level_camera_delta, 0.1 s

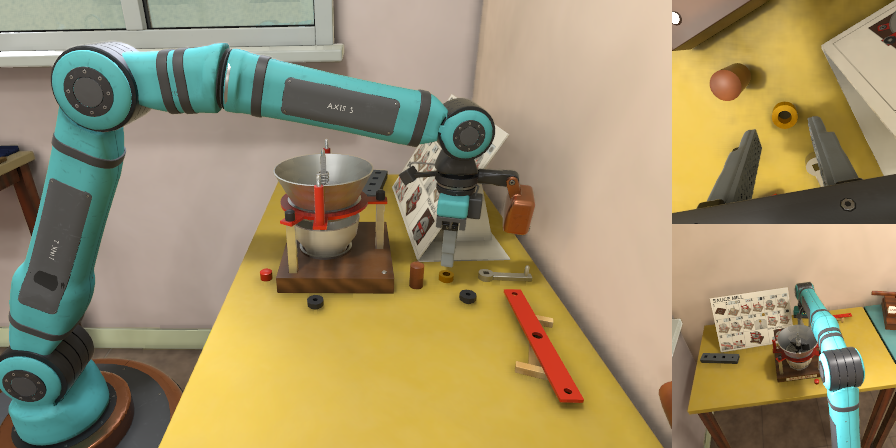R 194 398 705, -1 100 0, 29 0 96, 43. Base. Camera 455, -1 43 90, 100 2 0

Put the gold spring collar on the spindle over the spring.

R500507500 B500500500
